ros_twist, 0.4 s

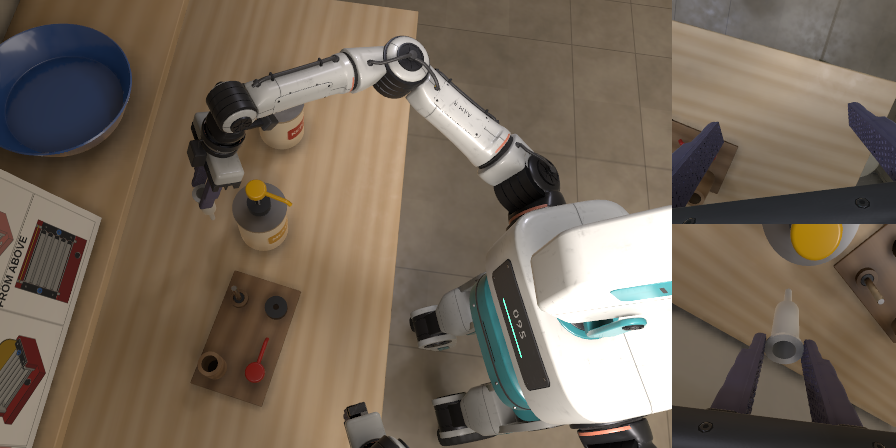R 629 -361 267, 34 6 -94, -18 98 0, 37. L 431 152 288, 0 0 -100, -8 100 0, 128. Base. Camera 510 95 1217, -11 -34 -93, -98 20 5

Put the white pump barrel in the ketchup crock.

right_twist: {linear: {x: -0.100, y: -0.215, z: 0.036}, angular: {x: 0.01, y: 0.00, z: -0.13}}
right_gripper: {position: 0.000}
left_twist: {linear: {x: 0.000, y: 0.000, z: 0.000}, angular: {x: 0.00, y: 0.00, z: 0.00}}
left_gripper: {position: 0.128}
cmd_vel: {linear: {x: 0.000, y: 0.000}, angular: {z: 0.000}}
